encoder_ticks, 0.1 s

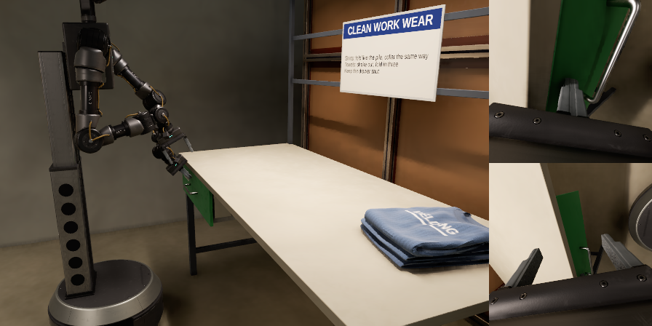R joints -12 9 -12 124 -14 -84 -65, 395 -213 940, 44 3 -90, -90 -6 -44, 96. L joints 46 3 -127 66 -7 -62 45, 471 64 758, 66 4 -75, -75 -4 -66, 0. Torso joints 942. Base. Camera 158 -1963 1340, 29 93 -24, 95 -30 -1
1907,2152,1915,3457,1893,1092,1310,96,2573,2083,603,2795,1970,1341,2560,0,942,0,0,2048

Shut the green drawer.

1907,2152,1916,3456,1893,1091,1309,96,2573,2083,602,2795,1972,1340,2560,0,942,0,0,2048
